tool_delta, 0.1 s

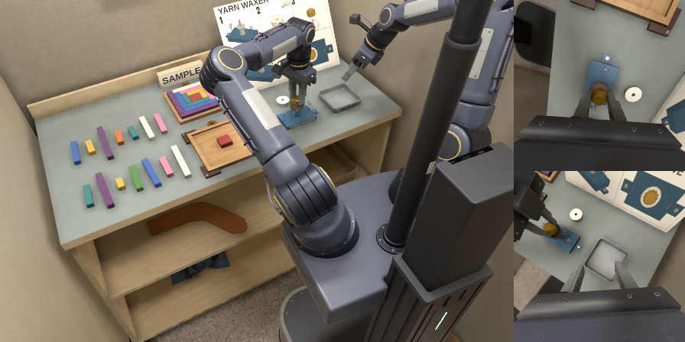R 253 752 1119, -42 88 22, 47 0 88, 56. L 88 805 1064, 0 100 0, -62 0 79, 30. Camera 1742, -4 73 68, 100 5 0

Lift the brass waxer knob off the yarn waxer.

R500500500 L500500500500500441490
